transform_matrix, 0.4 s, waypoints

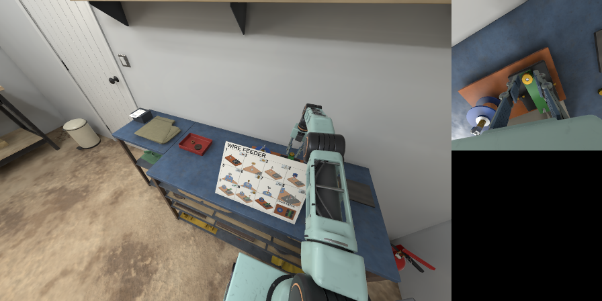R 732 24 886, 0 0 -100, -21 -98 0, 37. Base. Camera -5 165 1543, 65 26 -71, 37 -93 0
matrix: 0.978 -0.209 0.004 0.732 -0.209 -0.978 0.000 0.024 0.004 -0.001 -1.000 0.886; gripper: 0.037
base: 0.000 0.000 0.000

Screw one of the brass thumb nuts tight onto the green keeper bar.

matrix: 0.977 -0.211 0.004 0.732 -0.211 -0.977 0.000 0.024 0.004 -0.001 -1.000 0.886; gripper: 0.000
base: 0.000 0.000 0.001
